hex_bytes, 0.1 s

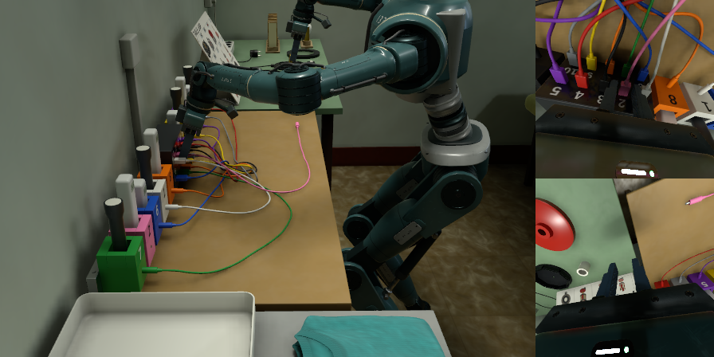R 79 458 1907, -22 98 3, -11 0 -99, 26. L -219 551 1310, -35 94 1, 0 0 -100, 26. Base. Camera 638, -1 43 90, 100 2 0

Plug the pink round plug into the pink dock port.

800800800800800800C2F8007EF7A2800800800B86800800800
